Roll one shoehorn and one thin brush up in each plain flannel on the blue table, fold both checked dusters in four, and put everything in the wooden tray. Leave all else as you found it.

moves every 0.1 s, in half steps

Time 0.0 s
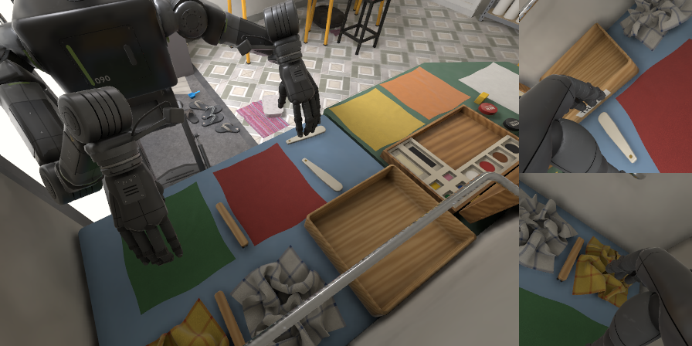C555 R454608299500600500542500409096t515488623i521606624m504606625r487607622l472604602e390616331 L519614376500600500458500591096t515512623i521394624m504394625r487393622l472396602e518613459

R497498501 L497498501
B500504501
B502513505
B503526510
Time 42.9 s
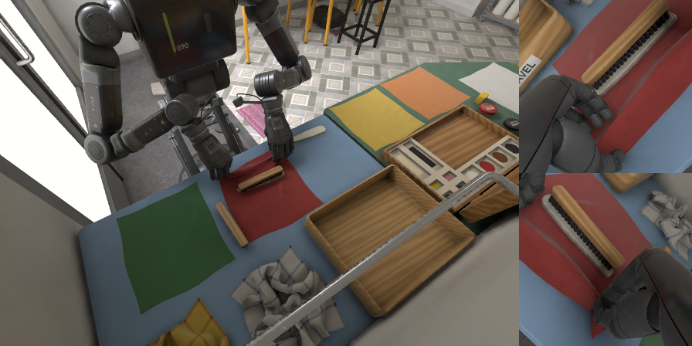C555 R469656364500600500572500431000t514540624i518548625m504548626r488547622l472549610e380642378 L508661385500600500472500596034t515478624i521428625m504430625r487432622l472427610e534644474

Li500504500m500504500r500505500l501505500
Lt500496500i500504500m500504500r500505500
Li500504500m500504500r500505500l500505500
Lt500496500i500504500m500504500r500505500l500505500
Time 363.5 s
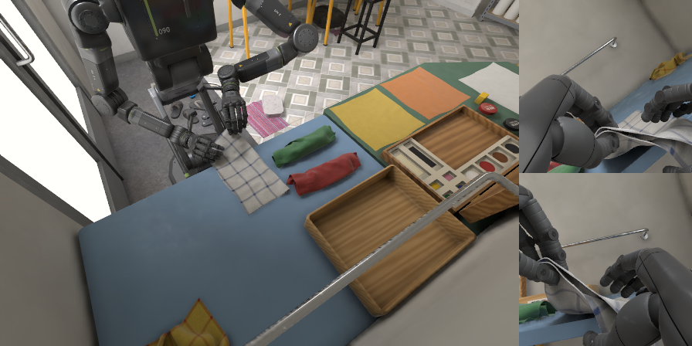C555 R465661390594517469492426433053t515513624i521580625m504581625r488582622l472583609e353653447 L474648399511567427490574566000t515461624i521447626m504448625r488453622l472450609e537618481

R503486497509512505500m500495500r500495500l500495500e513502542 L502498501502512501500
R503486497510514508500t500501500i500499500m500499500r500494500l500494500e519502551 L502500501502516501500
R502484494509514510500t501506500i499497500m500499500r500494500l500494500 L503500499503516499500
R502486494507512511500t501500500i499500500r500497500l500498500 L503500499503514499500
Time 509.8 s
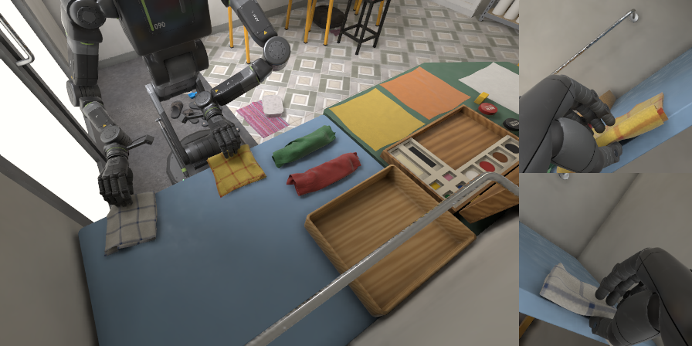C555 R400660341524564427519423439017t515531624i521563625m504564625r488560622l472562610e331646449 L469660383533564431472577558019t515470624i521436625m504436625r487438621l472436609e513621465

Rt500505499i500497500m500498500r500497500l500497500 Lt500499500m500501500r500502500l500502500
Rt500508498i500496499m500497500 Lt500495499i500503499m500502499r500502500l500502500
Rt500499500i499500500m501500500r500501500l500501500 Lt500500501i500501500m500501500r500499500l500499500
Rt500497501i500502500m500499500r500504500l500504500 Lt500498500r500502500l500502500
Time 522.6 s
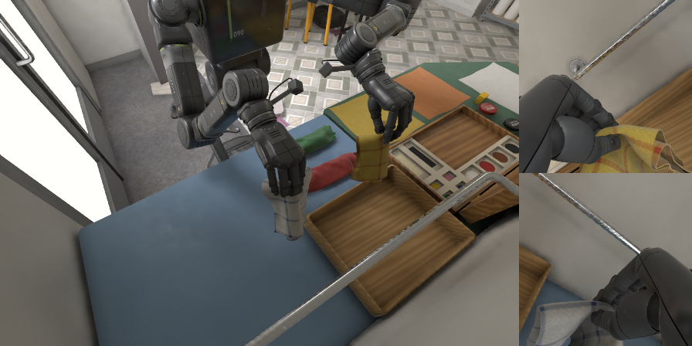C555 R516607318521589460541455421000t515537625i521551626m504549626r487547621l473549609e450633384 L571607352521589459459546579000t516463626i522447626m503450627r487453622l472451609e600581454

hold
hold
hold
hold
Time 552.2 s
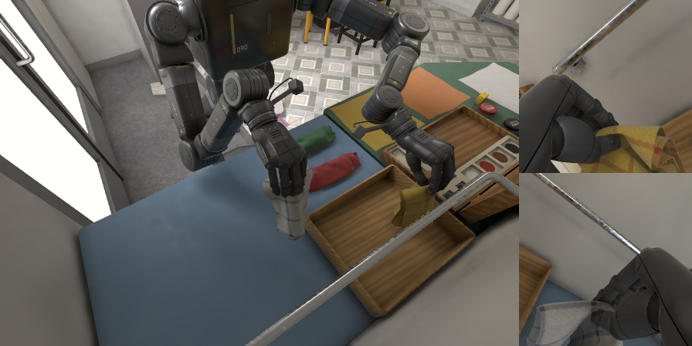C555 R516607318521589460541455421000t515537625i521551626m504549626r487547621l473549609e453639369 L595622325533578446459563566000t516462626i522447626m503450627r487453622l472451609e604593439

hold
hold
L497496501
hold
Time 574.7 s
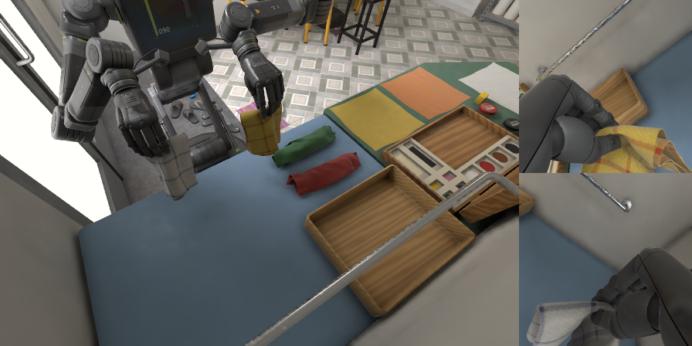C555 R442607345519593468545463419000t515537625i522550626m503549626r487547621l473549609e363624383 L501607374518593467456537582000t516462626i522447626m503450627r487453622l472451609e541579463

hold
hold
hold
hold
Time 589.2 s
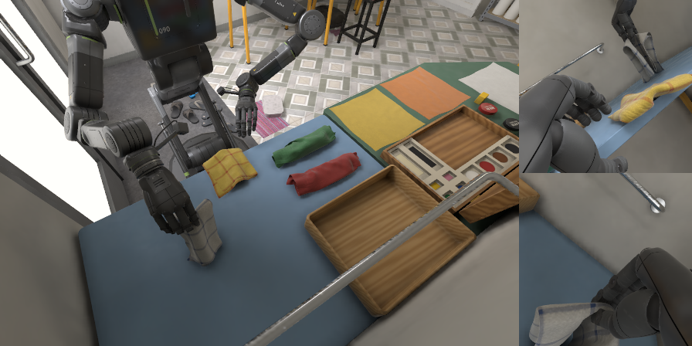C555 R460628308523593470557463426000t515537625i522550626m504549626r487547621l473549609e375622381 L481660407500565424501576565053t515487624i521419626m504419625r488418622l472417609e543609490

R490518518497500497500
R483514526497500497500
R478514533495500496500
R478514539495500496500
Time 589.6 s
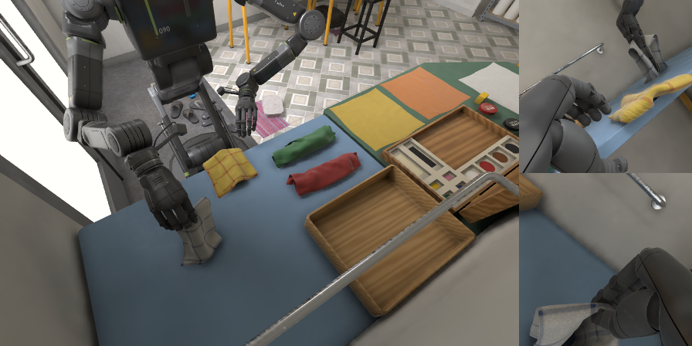C555 R457631313525592468556460427000t515537625i522550626m504549626r487547621l473549609e369626385 L481660407500565424501576565053t515487624i521419626m504419625r488418622l472417609e543609490

R478514539495500496500
R479512537495500496500
R479514535493500496500
R480514533493500496500
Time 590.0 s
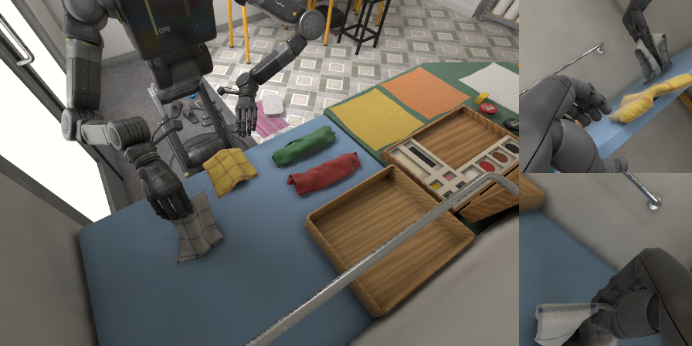C555 R453635320527589464554455429000t515537625i522550626m504549626r487547621l473549609e362631391 L481660407500565424501576565053t515487624i521419626m504419625r488418622l472417609e543609490

R481514531493500496500
R481514530494500494500
R481514531494500494500
R481514531491500495500
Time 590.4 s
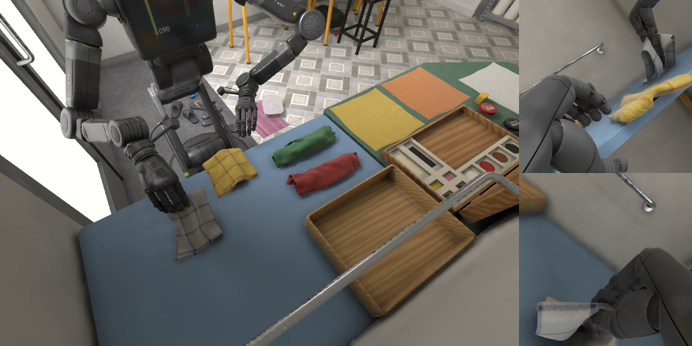C555 R449638326531586460552449431000t515537625i522550626m504549626r487547621l473549609e356636397 L481660407500565424501576565053t515487624i521419626m504419625r488418622l472417609e543609490

R483514532491500495500
R483516532492500493500
R481516531492500493500
R481516531491500495500
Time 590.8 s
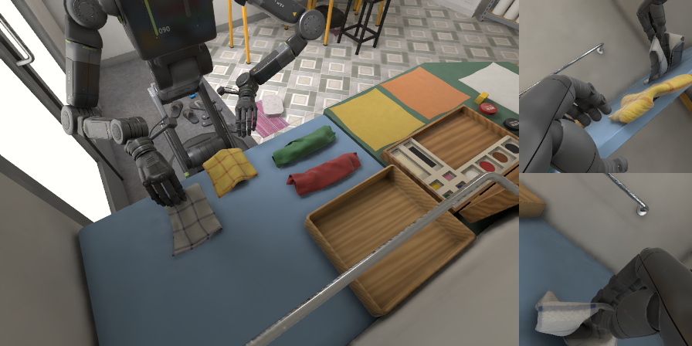C555 R445641332535582455550443435000t515537625i522550626m504549626r487547621l473549609e350640406 L481660407500565424501576565053t515487624i521419626m504419625r488418622l472417609e543609490

R483516532491500495500
R483516530492500493500
R481516530492500493500 L500500500
R481516530490500492500e477514549
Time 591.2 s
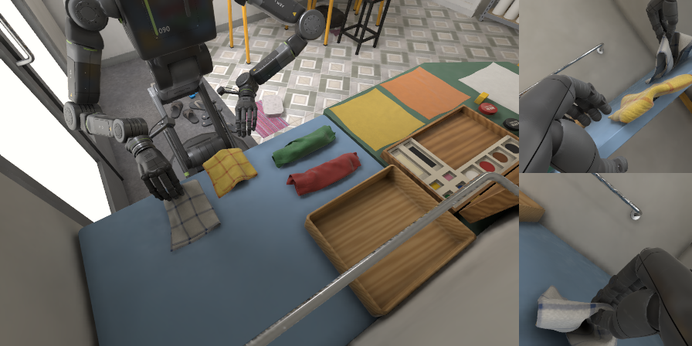C555 R442644338538578450547437438000t515537625i522550626m504549626r487547621l473549609e346644416 L481660407500565424501576565053t515487624i521419626m504419625r488418622l472417609e543609490

R483518530491500495500e481514550
R483518530491500495500
R483518530492500493500
R481518530492500493500
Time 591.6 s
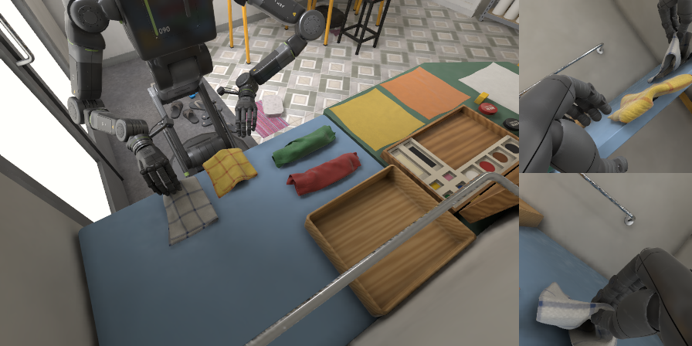C555 R438648344542573445544431442000t515537625i522550626m504549626r487547621l473549609e342647427 L481660407500565424501576565053t515487624i521419626m504419625r488418622l472417609e543610490

R481518530493500496500
R484520528493500496500
R485520526493500496500
R485522526495500496500
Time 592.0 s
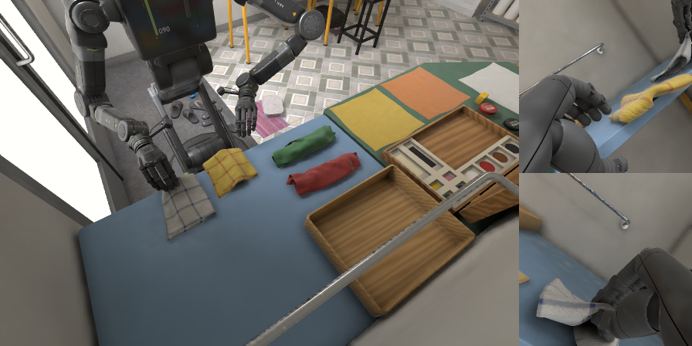C555 R434652350545568441541426447000t515537625i522550626m504549626r487547621l473549609e342649440 L481660407500564424501576564053t515487624i521419626m504419625r488418622l472417609e543610490

R485520525495500496500
R488518523497500497500
R490516518497500497500
R492512512
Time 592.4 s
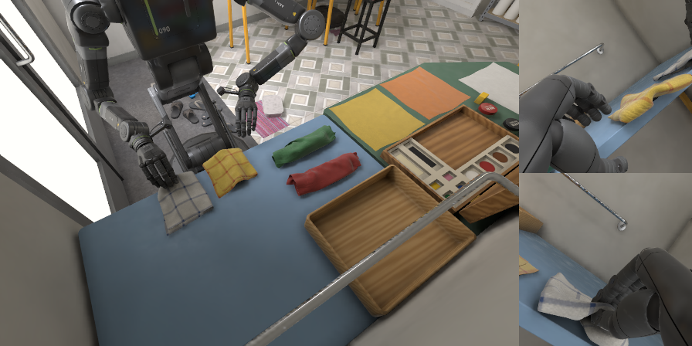C555 R431656355547565440539424449000t515537625i522550626m504549626r487547621l473549609e342649449 L481660407500564424501576564053t515487624i521419626m504419625r488418622l472417609e543610490

R496508507
hold
hold
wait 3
R499500496
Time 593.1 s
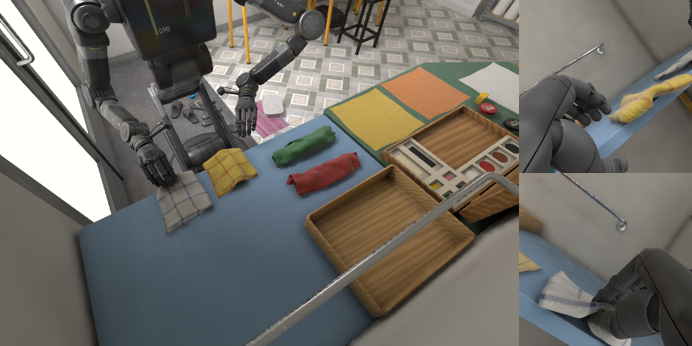C555 R431657356547564439539423449000t515537625i522550626m504549626r487547621l473549609e342649451 L481660407500564424501576564053t515487624i521419626m504419625r488418622l472417609e543610490

hold
R501500498
hold
hold
R500502506
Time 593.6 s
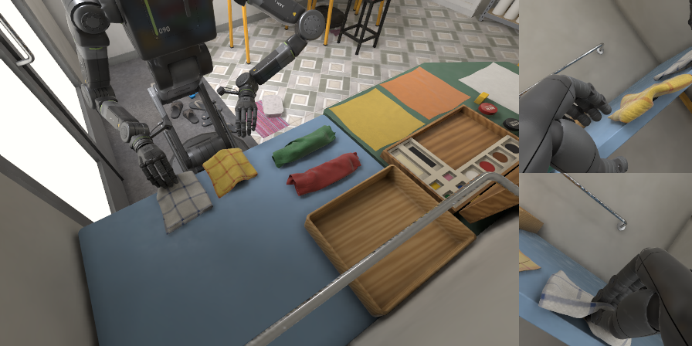C555 R431657356547564439539423449000t515537625i522550626m504549626r487547621l473549609e342649451 L481660407500564424501576564053t515487624i521419626m504419625r488418622l472417609e543610490

R497506514
R496508518
R498508518
R498508518
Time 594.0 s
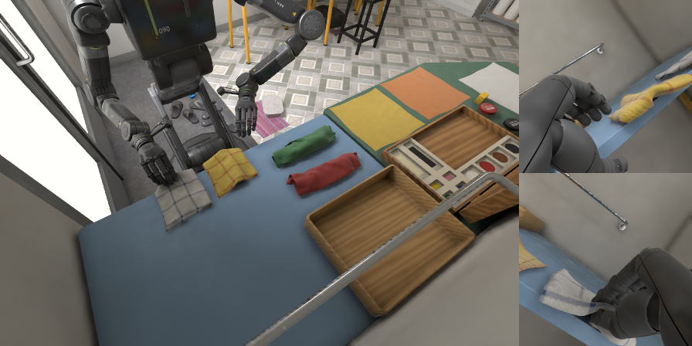C555 R430659359547564439539423449000t515537625i522550626m504549626r487547621l473549609e343649455 L481660407500564424501576564053t515487624i521419626m504419625r488418622l472417609e543610490

R499508516
R499506510
hold
hold
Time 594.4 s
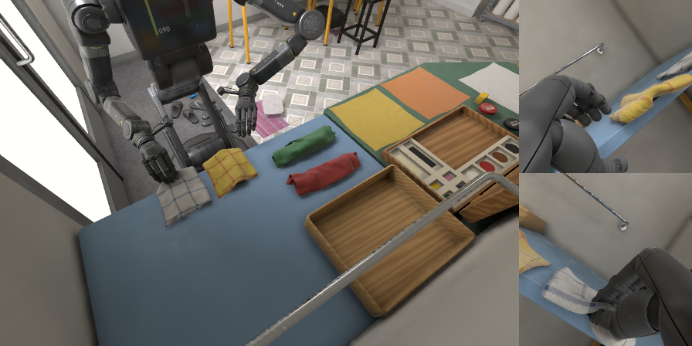C555 R430660361547564439539423449000t515537625i522550626m504549626r487547621l473549609e343649458 L481660407500564424501576564053t515487624i521419626m504419625r488418622l472417609e543610490

hold
R503500499t501510497i499495498m500499499r500502501l499502501
R503502499t501502498i500506501m500507500r500509501l498508501
R503504497t501493499i499513501m500515501r499516501l499514501
Rt501490499i499513500m500513500r500517500l500516500
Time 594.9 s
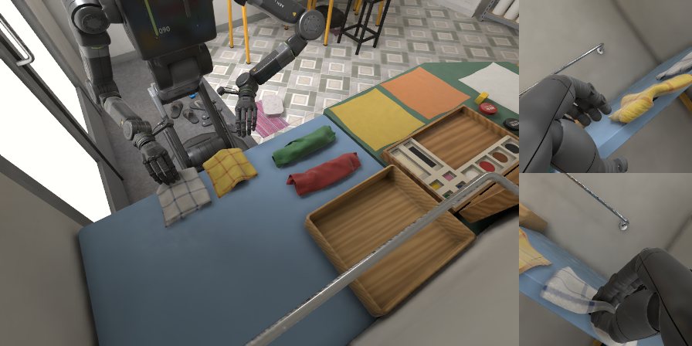C555 R430660361547564439539423449008t515535624i521556627m504558626r487558622l472559610e344649458 L481660407500564424501576564053t515487624i521419626m504419625r488418622l472417609e543610490

R503502497t500489500i499516499m500513500
R503502499t500494500i500509499r501507499l501506499
R501502498l500504499
hold
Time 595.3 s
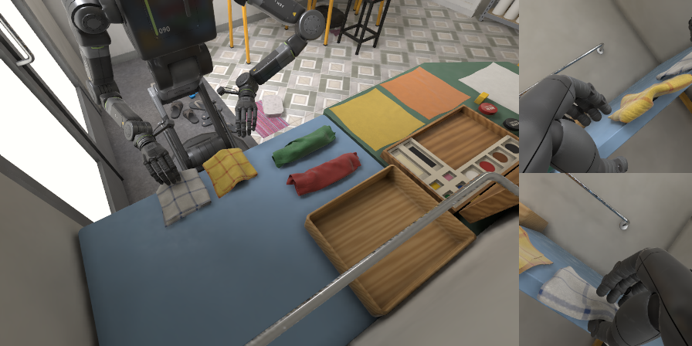C555 R430661361547564439539424449026t515526624i521568626m504567626r488567621l472568609e344649458 L481660407500564424501576564053t515487624i521419626m504419625r488418622l472417609e543610490

Rr500501500
Rl500501500
hold
Rt500495500i500505500m500505500r500505500l500506500
R501500498t500489500i500511500m500511500r500511500l500511500
R503502499t500487500i500512500m500512500r500512500l501511500
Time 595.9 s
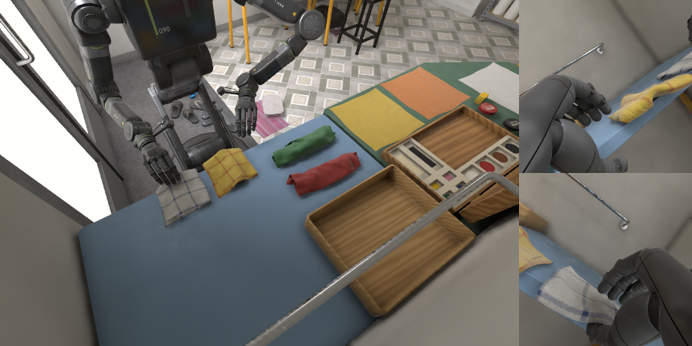C555 R430661361547564439539423449035t515522624i521572626m504572626r488572621l472575609e344649458 L481660407500564424501576564053t515487624i521419626m504419625r488418622l472417609e543610490

Ri500509500r500509500
Rl500504500
R501500498
R501502498
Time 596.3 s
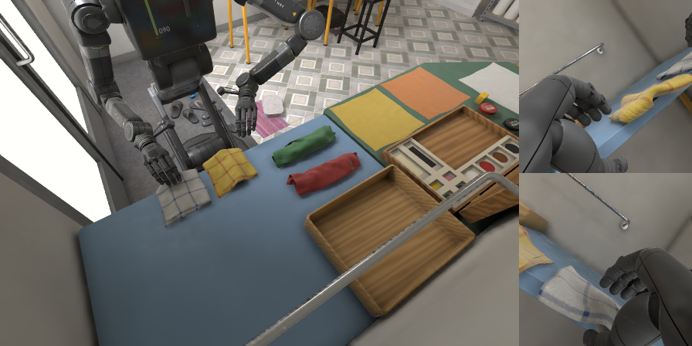C555 R431661361547564439539423449053t515513624i521581626m504580626r488581621l473583609e345650458 L481660407500564424501576564053t515487624i521419626m504419625r488418622l472417609e543610490

hold
hold
hold
R495502509
R487504519
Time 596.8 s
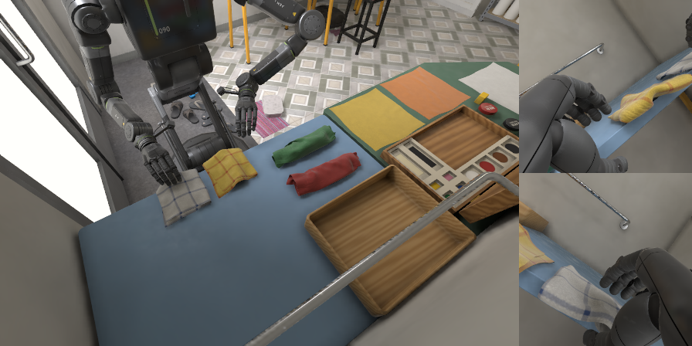C555 R431662361547564439539423449053t515513624i521581626m504580626r488581621l473583609e345649459 L481660407500564424501576564053t515487624i521419626m504419625r488418622l472417609e543610490

R483504524
R481506523
R482506521
R485506520
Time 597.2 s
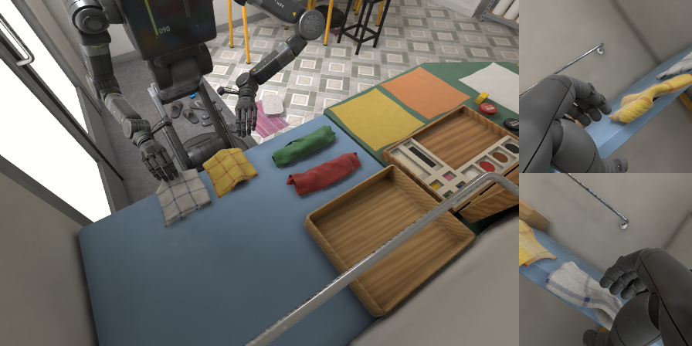C555 R426663366547564439539423449053t515513624i521581626m504580626r488581621l473583609e343647465 L481660407500564424501576564053t515487624i521419626m504419625r488418622l472417609e543610490

R492504512
hold
hold
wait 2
R502494518500494500500t500495500i500505500m500505500r500505500l500505500 L493500496t500505500i500495500m500495500r500495500l500495500
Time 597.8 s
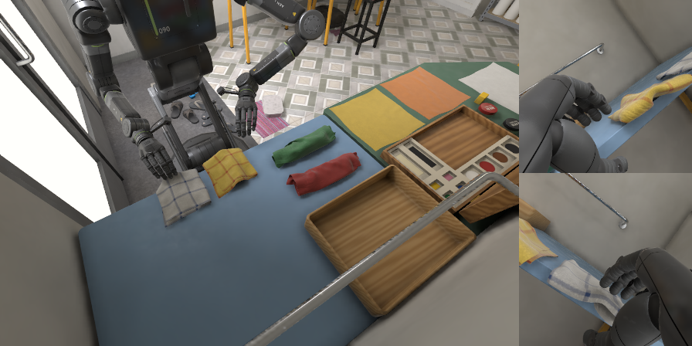C555 R425664368547564439539423449053t515513624i521581626m504580626r488581621l473583609e342647467 L481660407500564424501576564053t515487624i521419626m504419625r488418622l472417609e543610490

R507488534500486500500t500493500i500506500m500507500r500507500l501504500 L486500491t500507500i500494500m500493500r500494500l501496500
R520488541500478500500t500494500i500506500 L482502485
R532492536500474500500 L479502480
R542496531500470500500 L479502474
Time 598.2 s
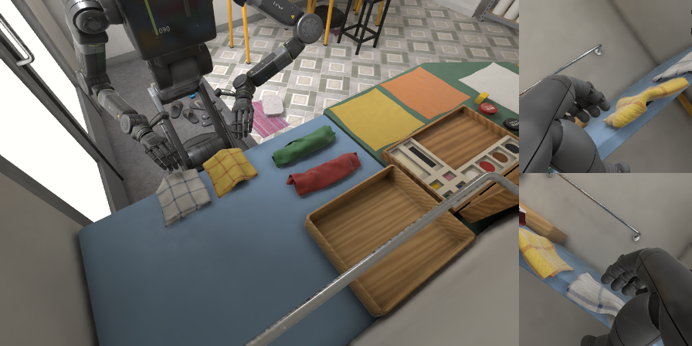C555 R429662376554564446546423455066t515507624i521587626m504587626r488588621l473587609e334643464 L478661405500564423501577564065t515493624i521413626m504413625r488413622l473413609e541612487

R546496526500470500500 L483502471e487506470
R547500524500474500500 L487502470
R549500519500478500500 L491500471
R551498505502484501500 L496502473
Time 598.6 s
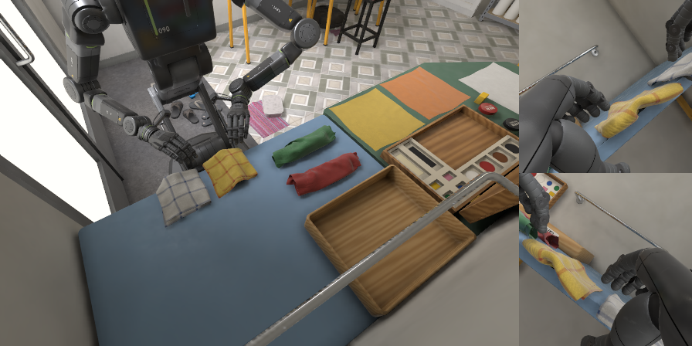C555 R439662381564564457554423465066t515506624i521587626m504587626r488588621l474587609e330642451 L475661399500564424501576564066t515494624i521413626m504413625r488413622l473413609e539613481

R552498490502488501500 L498500474
R544500483 L503500480
R533500484500496500500 L503500486
R518498489
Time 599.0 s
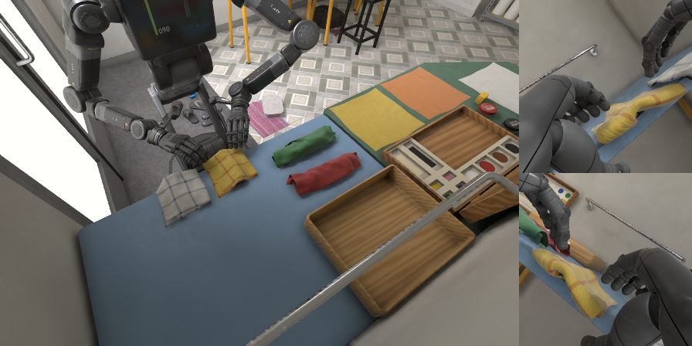C555 R448662379566565461556424467066t515506624i521587626m504587626r488588621l474587609e334645441 L475661395500565424501576565066t515494624i521413626m504413625r488413622l473413609e538613479

R508496496 L499498497
hold
hold
hold
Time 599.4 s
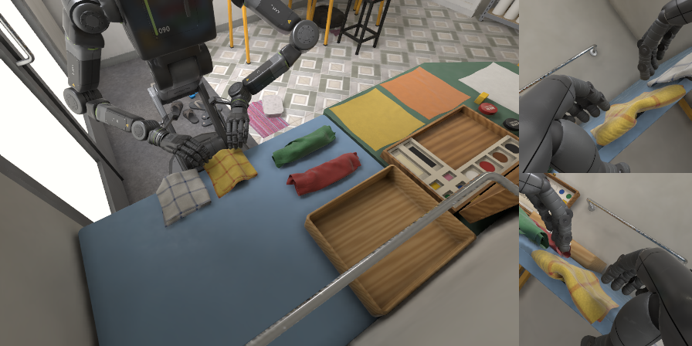C555 R449661379566565461556424467066t515506624i521587626m504587626r488588621l474587609e335645440 L474661394500564424501576564066t515494624i521413626m504413625r488413622l473413609e538613479

R508500496 L501500490
R516498491 L500498481
R527498484 L500498470e494494479
R530498481 L499498466e493494477
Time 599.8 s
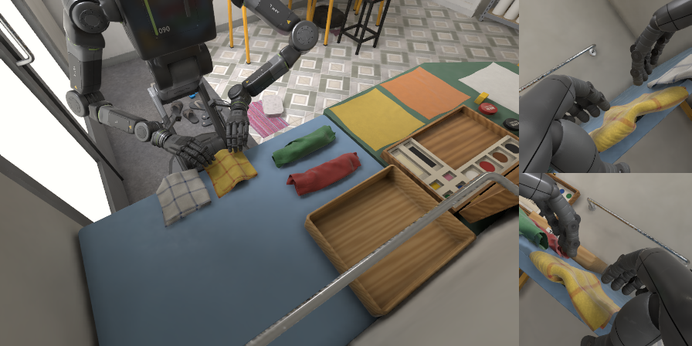C555 R453661377566565461556424468066t515506624i521587626m504587626r488588621l474587609e337646437 L474661390500564424501576564066t515494624i521413626m504413625r488413622l473413609e537613476

R529498483 L501498466e493496478
R526498486 L500496470e493498483
R521496488 L500496477e494498485
R515496493 L500498483e495498490
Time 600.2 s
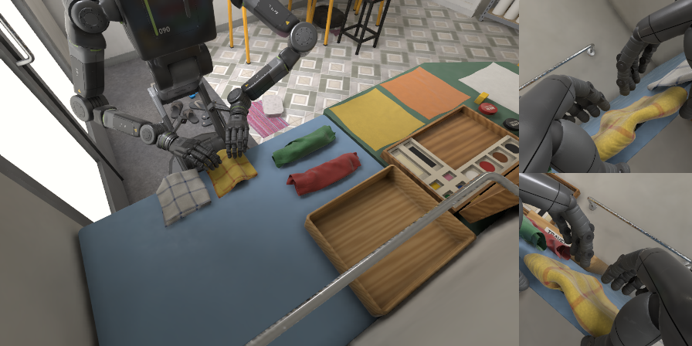C555 R458661374566565461556424467066t515506624i521587626m504587626r488588621l474587609e342648433 L474661384500565424501576565066t515494624i521413626m504413625r488413622l473413609e535613472

R508498496 L501498492
hold
hold
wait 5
R501498503
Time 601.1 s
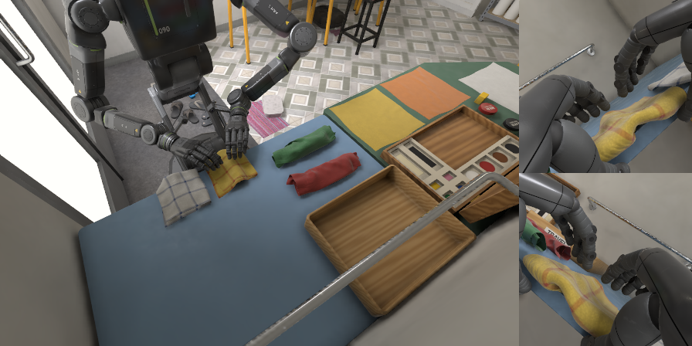C555 R459661373566565461556424467066t515506624i521587626m504587626r488588621l474587609e343648432 L474661383500565424501576565066t515494624i521413626m504413625r488413622l473413609e535612472

hold
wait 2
R498496499t500506500i500496500m500495500r500495500l499497500 L500496500t500494500i500504500m500505500r500504500l499504500
R497494501 L501494503
R497492501i500496500m500495500r500495500 L501492503i500504500m500505500r500504500
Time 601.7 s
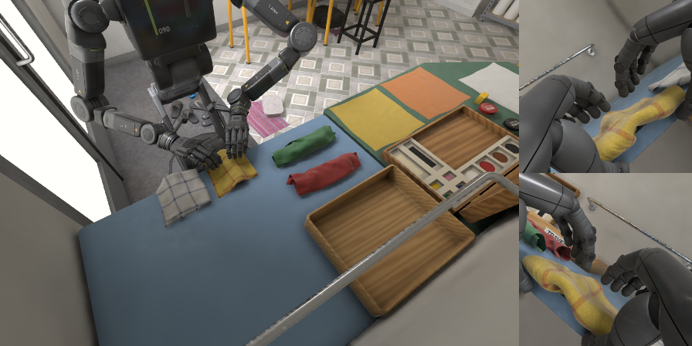C555 R459660374566565461556424467059t515510624i521585626m504584626r488584621l473585609e343648432 L474660383500565424501576565059t515490624i521416626m504416625r488415622l473416609e535612472

R497492501t500501500i500501500m500499500r500496500l500498500 L501492503t500497500i500501500m500501500r500503500
Rt500505500i500498500m500498500r500495500l500496500 L501494503t500492500i500503500m500501500r500506500l500503500
Rt500501500m500499500r500499500l499500500 Lt500499500i500501500r500504500l500502500
Rt500503500i500498500m500498500r500497500l500497500 Lt500501500i500501500m500501500r500500499l500499500
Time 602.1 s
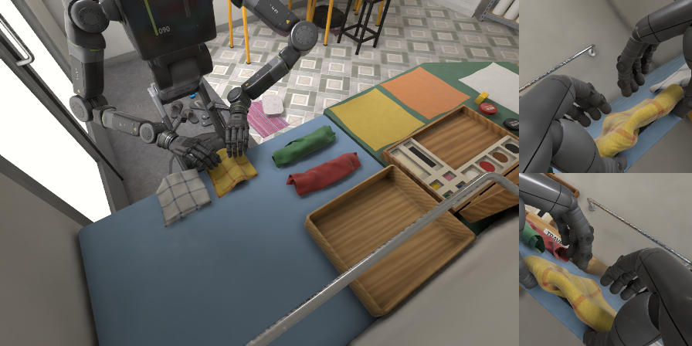C555 R458660374566565461556424468055t515513624i521584626m504582626r488580621l473582609e342647432 L475659384500565424501576565052t515485624i521418626m504418625r488420622l472418609e536612472

Rt500498500i500498500m500500499r500502500l500502500
Ri500499500 Lr500498500
Rt499500500i500500499m500499500r500499500l499500500 Lt500499500i500501500r500501500l500501500
R499500502t500505500i500495500m500495500r500495500l500495500 Lt500495500i500505500m500505500r500505500l500506500
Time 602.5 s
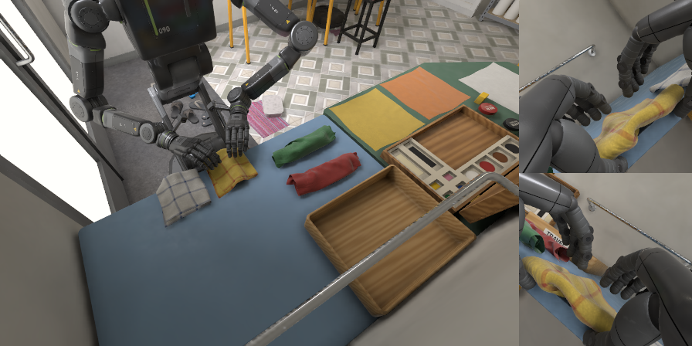C555 R458660374566565461556424467054t515513624i521581625m504581625r488581621l473583609e342647432 L475660384500565424501576565054t515487624i521419626m504418625r488419621l472417609e536612472

R497500501 L501500503r500505500
R495498502t500505500i500495500m500495500r500496500l500496500 L501500504t500495500i500505500m500505500r500505500l500505500
R495498502t500501500i500499500m500499500r500496500l500496500 L500500506t500499500i500501500m500501500r500505500l500504500
R497498503t500505500i500497500m500499500r500495500l500495500 L501498504t500495500i500504500m500501500r500505500l500504500
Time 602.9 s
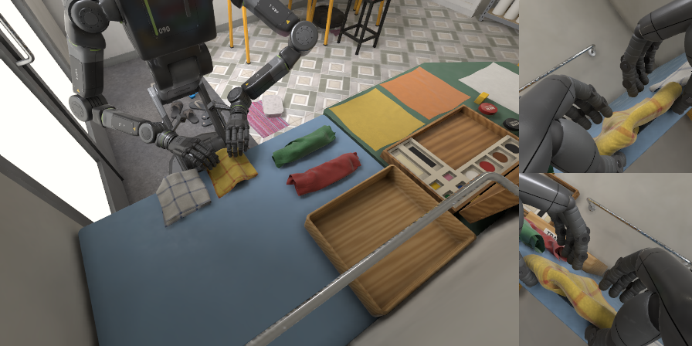C555 R458660374566565461556424467044t515518624i521576625m504576625r488576621l473578609e341647432 L475660384500565424501576565044t515482624i521424626m504423625r488424621l472423609e536612473

Rt500502500i500498500m500499500r499500500l500499500 Lt500499500i500502500m500502500r500500501l501500500
Rt500504500i500497500m500498500r500497500l500497500 Lt500496500i500503500r500503500l500503500
Rt500499500i500499500m500499500r500503500l500503500 Lt500501500i499500500r500498500l500498500
Rt500499500l500502500 Li500499500
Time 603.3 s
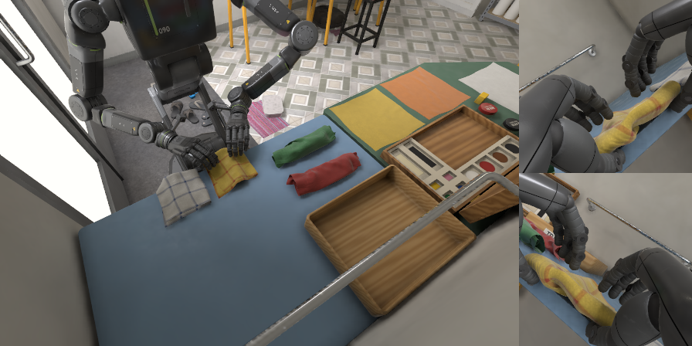C555 R457660374566565461556424467039t515520625i521574625m504574625r487573621l473575609e341647433 L475660385500565424501576565039t515480624i521426626m504425625r488427622l472425609e536612473

Li500499500
Rt500505500i500495500m500496500r500495500l500495500 L499498502t500496500i500506500m500504500r500505500l500505500
R497500501m500495500r500495500l500495500 L499498504i500506500m500505500r500505500
Ri500495500r500495500l500495500 L501500504i500506500m500505500r500505500
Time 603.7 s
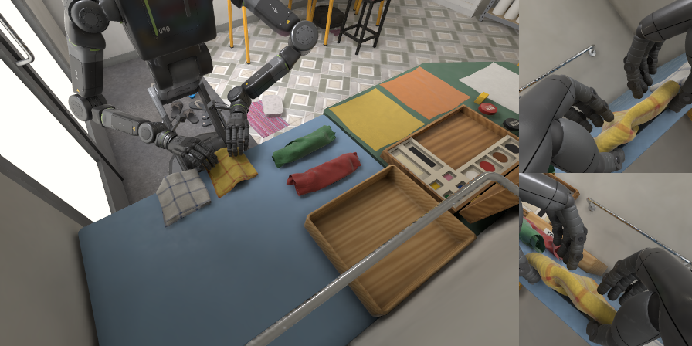C555 R457660374566565461556424467032t515524625i521570625m504570625r487570621l473572609e341647433 L475660385500564424501576564032t515477624i521431626m504429625r488430622l472428609e536612473

R497498503i500499500m500499500r500495500l500495500 L501500504t499500500i500502500m499500500r500503500l500503500
R497498503t500507498i500496499m500499499r500494500l500495500 L501500504t500495499i500504499m500501500r500506500l500505500
Rt500501500i500499500m501500500r500498500l500499500 Lt500498500i500500499m500502500r500501500l501500500
Rt500505499i500497499m500498500r500497500l500497500 Lt500496499i500503499m500502499r500504500l501504500
